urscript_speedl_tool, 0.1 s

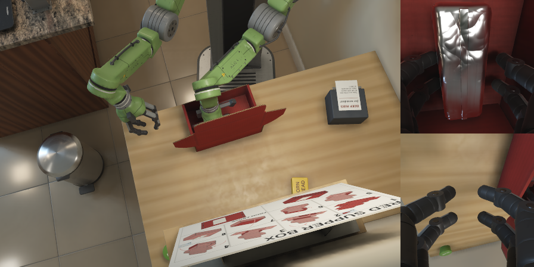R -263 1122 375, 33 92 -21, 90 -25 35, 25, tips 18 -21 147, 18 20 146, -18 21 147, -18 -21 146. L -44 1227 400, 5 99 -15, 28 -16 -95, 67, tips 19 41 147, 18 -42 146, -18 -41 147, -18 41 147. Base. Camera 1253, -7 95 29, 100 8 0

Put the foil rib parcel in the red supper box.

speedl(in_tool([0.003, 0.003, -0.003, 0.00, 0.00, 0.00]), a=5) # right
rq_move(205) # right
set_thumb([0.000, 0.000, 0.000]) # right
set_index([0.000, 0.000, 0.000]) # right
set_middle([0.000, 0.000, 0.000]) # right
set_ring([0.000, 0.000, 0.000]) # right
speedl(in_tool([0.006, 0.049, -0.017, -0.98, 0.04, 0.01]), a=5) # left
rq_move(121) # left
set_thumb([0.000, 0.000, 0.000]) # left
set_index([0.000, 0.000, 0.000]) # left
set_middle([0.000, 0.000, 0.000]) # left
set_ring([0.000, 0.000, 0.000]) # left
set_base([0.000, 0.000, 0.00])
